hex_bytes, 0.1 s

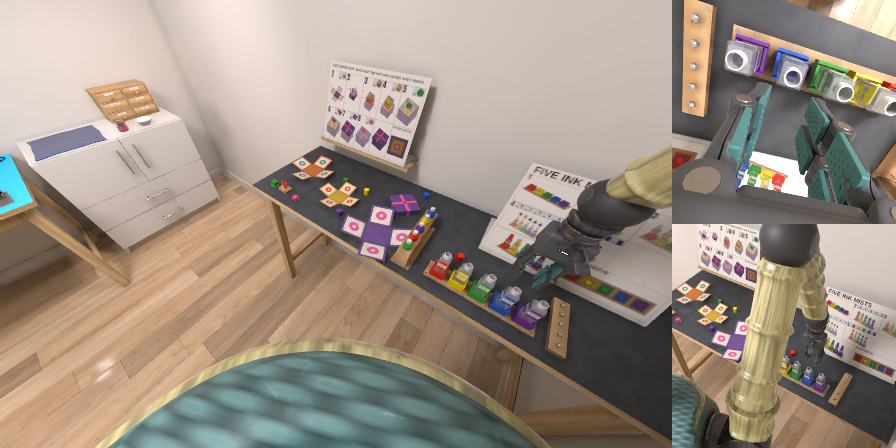R 476 486 292, -1 100 1, -78 -1 63, 37. Camera 623, 0 73 69, 100 0 0

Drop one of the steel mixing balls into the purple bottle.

77370E84A8017F6801B59
